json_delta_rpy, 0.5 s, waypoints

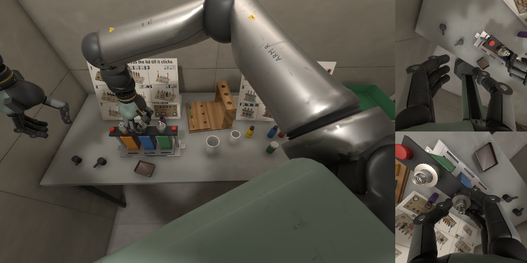R 551 7 174, -1 0 -100, -36 93 0, 30, tips 0 -24 145, 23 8 147, 0 24 146, -23 6 146. L 557 230 301, 0 0 -100, 7 -100 0, 44, tips 0 32 145, 23 -30 147, 0 -30 147, -23 -30 147. Base. Head -26 55. Camera 121 -30 667, 51 -25 -82, -43 -90 0

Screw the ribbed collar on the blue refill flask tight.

{"right": {"position": {"x": -0.6, "y": -0.3, "z": 0.2}, "rotation": {"roll": -0.1, "pitch": -0.4, "yaw": -28.9}, "grip": 0.12, "thumb": {"thumb_x": 0.0, "thumb_y": 15.0, "thumb_z": -5.0}, "index": {"index_x": 0.0, "index_y": -9.0, "index_z": -4.0}, "middle": {"middle_x": 0.0, "middle_y": -11.0, "middle_z": -3.0}, "ring": {"ring_x": 0.0, "ring_y": -5.1, "ring_z": -1.0}}, "left": {"position": {"x": -0.1, "y": -0.1, "z": 0.0}, "thumb": {"thumb_x": 0.0, "thumb_y": -0.3, "thumb_z": 0.0}, "index": {"index_x": 0.0, "index_y": -0.1, "index_z": 0.1}, "middle": {"middle_x": 0.0, "middle_y": -0.3, "middle_z": -0.1}, "ring": {"ring_x": 0.0, "ring_y": 0.9, "ring_z": 0.4}}}
